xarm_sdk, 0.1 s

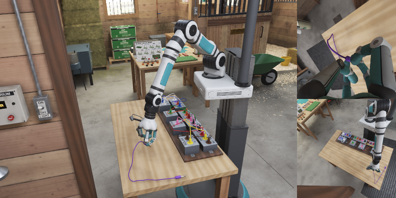R 533 379 156, 25 20 -95, -91 -28 -30, 28, tips 0 28 99, 26 -8 108, 16 12 148, -9 15 147, -26 -8 108. Base. Camera 495 1393 891, 0 -91 -42, -100 2 -5
arm.set_servo_cartesian([533.4, 379.3, 155.6, -162.5, 6.2, -70.7])
arm.set_gripper_position(150)
arm.move_thumb(0.0, 28.1, 99.5)
arm.move_index(25.6, -7.9, 108.5)
arm.move_middle(16.2, 11.6, 148.2)
arm.move_ring(-9.4, 15.2, 146.7)
arm.move_little(-25.8, -8.5, 108.4)
base.move(0.0, 0.0, 0.0)

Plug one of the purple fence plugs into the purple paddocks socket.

arm.set_servo_cartesian([559.9, 366.9, 160.0, -153.7, 6.4, -67.2])
arm.set_gripper_position(68)
arm.move_thumb(0.0, 28.0, 99.5)
arm.move_index(25.6, -8.2, 108.8)
arm.move_middle(8.0, 10.9, 145.9)
arm.move_ring(-1.0, 13.4, 143.7)
arm.move_little(-25.8, -8.4, 108.7)
base.move(-0.1, -0.1, 0.0)
